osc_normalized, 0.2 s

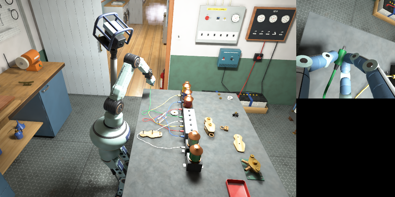R 253 589 145, 19 53 -83, 97 -24 8, 7, tips 0 -24 146, 6 0 147, -4 1 146. Base. Camera 352 -1206 1196, -7 82 -57, 100 9 1

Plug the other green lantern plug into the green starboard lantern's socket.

[0.009, 0.147, 0.142, -0.009, 0.016, -0.017, 0.80, 0.000, 0.000, 0.000, 0.000, 0.000, 0.000, 0.000, 0.000, 0.000, 0.000, 0.000, 0.000]
